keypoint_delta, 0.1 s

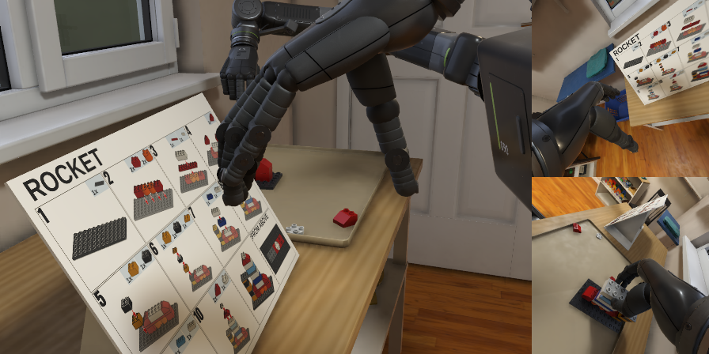R -43 240 1157, 1 100 0, -15 0 -99, 25, tips 15 26 124, 23 66 125, 6 66 125, -10 42 56, -22 42 51. L 36 127 365, 0 100 0, 100 0 -10, 96, tips 15 12 123, 21 -106 124, 4 -106 125, -13 -107 122, -28 -104 102. Base. Camera 406, -1 32 95, 100 3 0

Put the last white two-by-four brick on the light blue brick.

R483511499500499486499500516t503533487i498483494m499484493r500500500l500500500 L500500500 B500500500
